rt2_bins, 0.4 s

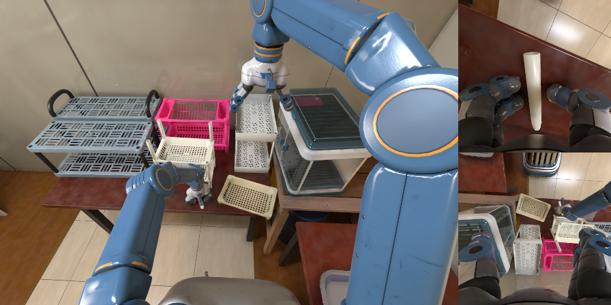R 504 -58 623, 0 0 -100, 0 100 0, 115, tips 0 -72 116, 15 70 117, -15 70 117. L 563 176 13, 0 1 -100, -41 91 1, 32, tips 0 28 107, 15 -27 109, -15 -27 109. Camera 58 3 918, 68 3 -74, 5 -100 0

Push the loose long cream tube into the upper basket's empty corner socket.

0 128 128 128 128 128 128 0 128 128 128 128 128 128 128 128 128 128 128 128 128 128 128 208 128 124 128 128 133 128 128 133 128
